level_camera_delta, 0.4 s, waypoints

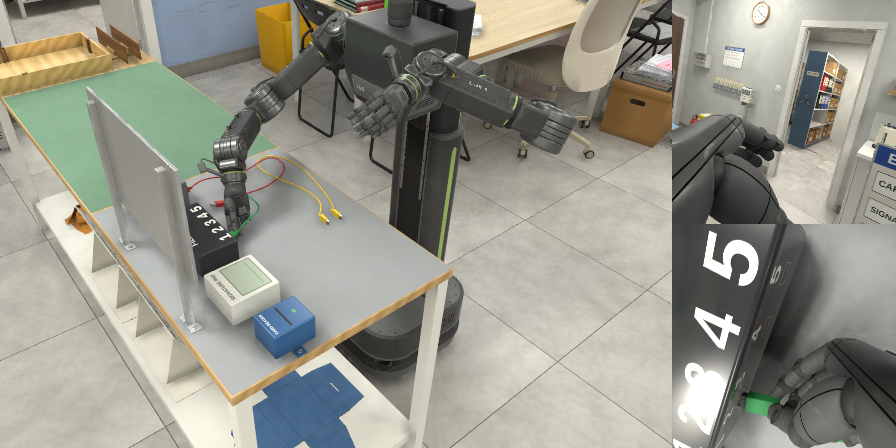R -242 871 1155, 25 23 -94, -13 97 20, 1, tips 15 41 101, 19 56 106, 2 52 107, -8 32 49, -18 31 46. L 38 514 1031, -86 46 -23, -8 31 95, 81, tips 13 10 103, 18 -89 104, 3 -89 105, -11 -90 102, -24 -88 86. Base. Camera 912, 0 60 80, 100 -1 0

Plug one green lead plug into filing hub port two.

R502498495499500499499t503521488i499490498m501487494r500500500l500500500 L500500500500500500500 B500500500
